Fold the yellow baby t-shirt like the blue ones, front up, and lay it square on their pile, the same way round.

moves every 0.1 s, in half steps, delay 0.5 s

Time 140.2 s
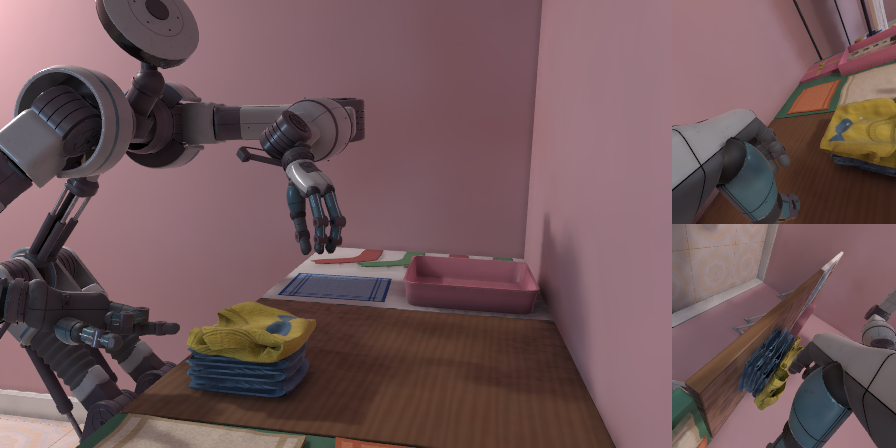C509 R434584483593510466533514594085t521487652i521629653m508555593e291587546 L495560552511598483447520582040t521472653i530412654m506412654e508500695

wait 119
R499498496
R499496489500498500500e500490487
R500494481
R499492475500498500500
R501490469500498500500
R504488466500498500500
R514486460500498500500
R525486460
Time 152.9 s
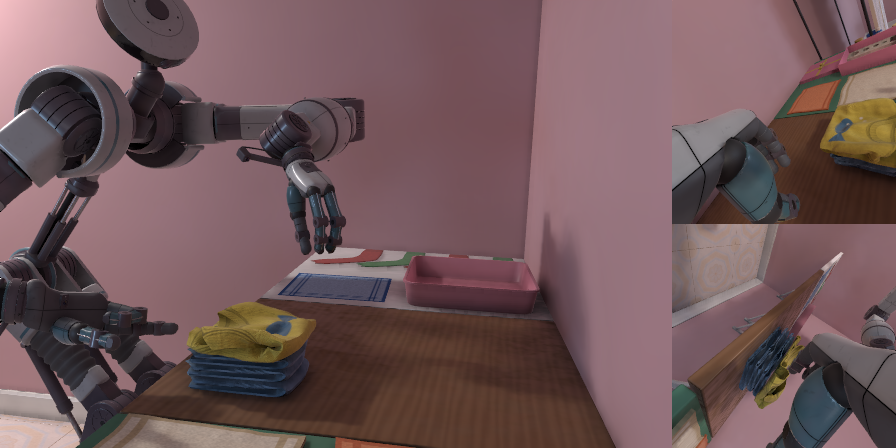C509 R434583481594510467532514594085t521487652i521629653m508555593e291586544 L495559552511598483447520582040t521472653i530412654m506412654e508500695

R539488462500498500500e532484451
R545490470
R551492478500498500500
R551494484
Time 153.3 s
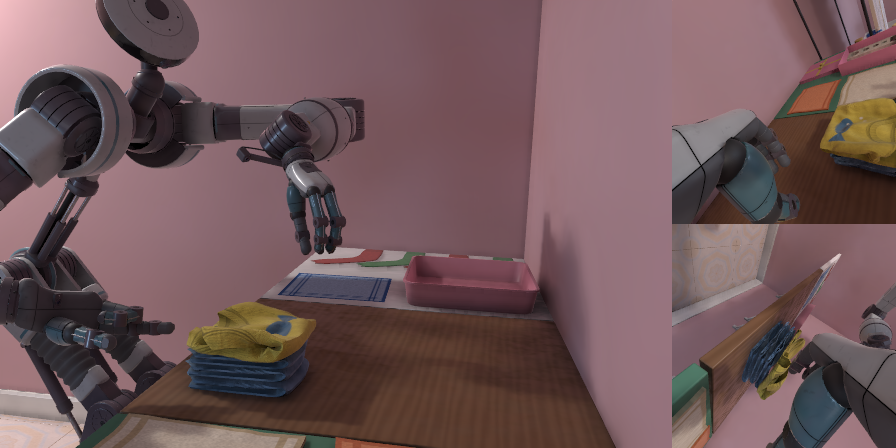C509 R435581474594510468530514594085t521487652i521629653m508555593e295585538 L495560552511598483447520582040t521472653i530412654m506412654e508500695

R552494489499498497500e535496467
R549496490
R545500491
R542500494
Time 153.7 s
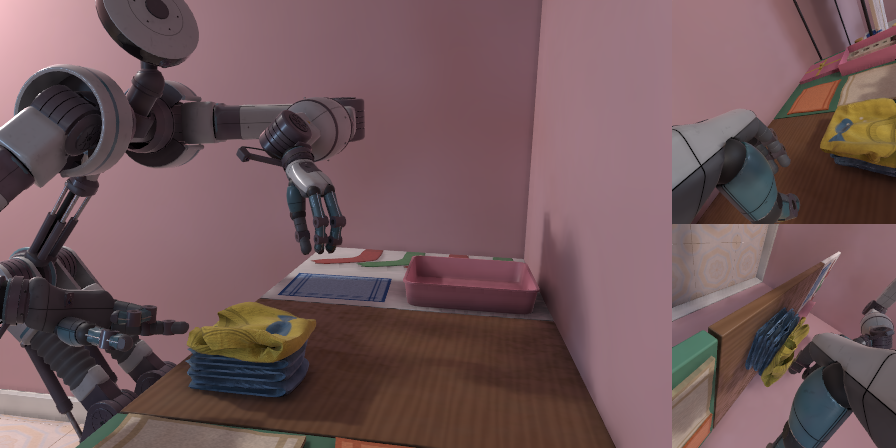C509 R445579467595510470528514595085t521486652i521629653m508555593e303583529 L495560552511598483447520582040t521472653i530412654m506412654e508500695

R535504501
R528506504
R520506504
R512502502
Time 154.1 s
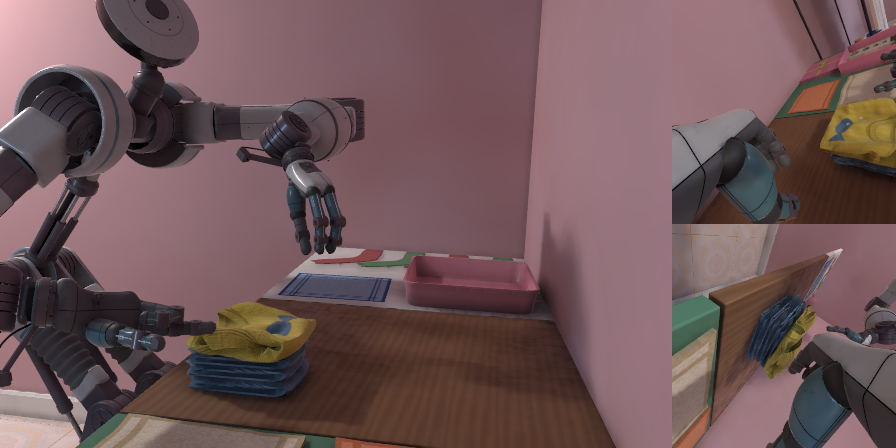C509 R455578465595508471528514595085t521486652i521629653m508555593e310582523 L495560552511598483447520582040t521472653i530412654m506412654e508500695

R506502502
hold
hold
hold
